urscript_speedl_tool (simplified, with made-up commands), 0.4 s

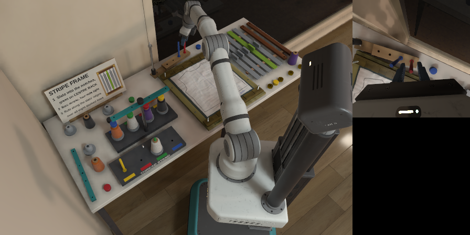R 6 1095 1285, -19 98 9, 42 0 91, 32. Base. Camera 1998, -3 82 57, 100 4 0

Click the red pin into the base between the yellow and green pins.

speedl(in_tool([0.000, 0.000, 0.000, 0.00, 0.00, 0.00]), a=5)
rq_move(255)
set_base([0.000, 0.000, 0.000])
